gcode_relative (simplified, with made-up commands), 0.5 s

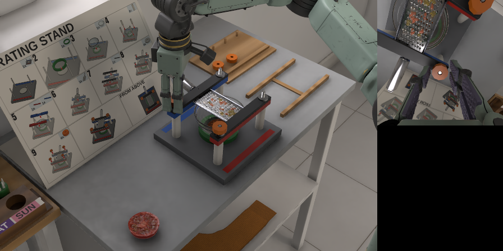R 569 341 138, 0 0 -100, -70 72 0, 40. Base. Camera -204 772 882, 63 -38 -68, -51 -86 0

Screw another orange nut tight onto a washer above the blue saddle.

G91 G1 X-0.3 Y-0.2 Z0.2 A0.1 B0.1 C-23.6 S20.4
